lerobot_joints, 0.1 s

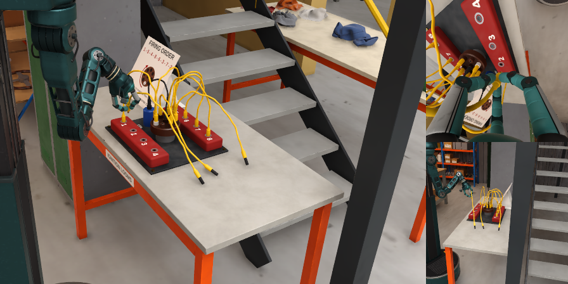R joints -71 6 129 -49 -109 -101, 284 314 1078, 22 34 -92, -89 45 -4, 10, tips 0 -12 151, 11 6 151, -13 7 151. Torso joints 826. Base. Camera 270 -1473 1952, 17 85 -50, 99 -16 6
{"j1.pos": -71.1, "j2.pos": 6.4, "j3.pos": 128.7, "j4.pos": -48.6, "j5.pos": -109.3, "j6.pos": -101.4, "grip.pos": 7, "thumb_x.pos": 0.0, "thumb_y.pos": -11.5, "thumb_z.pos": 150.6, "index_x.pos": 11.2, "index_y.pos": 6.4, "index_z.pos": 151.1, "middle_x.pos": -12.9, "middle_y.pos": 7.5, "middle_z.pos": 150.7, "t1.pos": 826.3, "forward.pos": 0.0, "left.pos": 0.0, "turn_left.pos": 0.0}

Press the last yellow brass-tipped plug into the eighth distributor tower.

{"j1.pos": -67.3, "j2.pos": 9.8, "j3.pos": 117.3, "j4.pos": -52.8, "j5.pos": -106.8, "j6.pos": -96.9, "grip.pos": 12, "thumb_x.pos": 0.0, "thumb_y.pos": 11.2, "thumb_z.pos": 135.8, "index_x.pos": -17.5, "index_y.pos": -10.4, "index_z.pos": 127.9, "middle_x.pos": 16.7, "middle_y.pos": -9.3, "middle_z.pos": 127.8, "t1.pos": 826.3, "forward.pos": -0.2, "left.pos": 0.0, "turn_left.pos": 0.0}
